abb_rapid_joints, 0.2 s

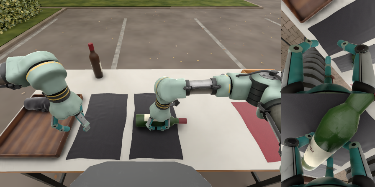R joints 84 27 -101 108 107 -87 -73, 448 -72 842, -1 9 -100, -100 -1 0, 42, tips 0 -44 146, 11 18 142, -14 18 143. L joints 101 55 -99 131 -118 104 44, 374 234 969, 0 0 -100, 100 1 0, 59, tips 0 37 146, 33 -19 146, -32 -19 147. Torso joints 359. Base. Head 0 45. Camera 108 1 1396, 70 0 -71, 0 -100 0
T_ROB_R: MoveAbsJ [83.9,27.2,-101.4,107.5,106.6,-87.2,-73.3], vmax, fine, tool0;
T_ROB_R: g_MoveTo 42.2;
T_ROB_R: Set_thumb [0.0,-43.7,146.0];
T_ROB_R: Set_index [10.9,17.8,141.9];
T_ROB_R: Set_middle [-14.2,17.7,143.0];
T_ROB_L: MoveAbsJ [101.3,54.6,-98.8,131.5,-117.6,103.5,44.2], vmax, fine, tool0;
T_ROB_L: g_MoveTo 58.8;
T_ROB_L: Set_thumb [0.0,37.1,146.4];
T_ROB_L: Set_index [32.6,-18.9,146.1];
T_ROB_L: Set_middle [-32.4,-18.8,146.8];
Set_torso [359.0];
Set_base [0.0,0.0,0.0];
Set_head [0.1,44.9];

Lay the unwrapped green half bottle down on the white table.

T_ROB_R: MoveAbsJ [84.0,27.2,-101.3,107.7,106.4,-87.2,-73.1], vmax, fine, tool0;
T_ROB_R: g_MoveTo 27.3;
T_ROB_R: Set_thumb [0.0,-20.2,140.1];
T_ROB_R: Set_index [4.3,2.2,135.6];
T_ROB_R: Set_middle [-3.4,1.9,135.2];
T_ROB_L: g_MoveTo 59.0;
T_ROB_L: Set_thumb [0.0,37.3,146.4];
T_ROB_L: Set_index [32.7,-19.1,146.0];
T_ROB_L: Set_middle [-32.1,-19.2,146.1];
Set_base [0.0,-0.1,0.0];
Set_head [0.2,44.9];
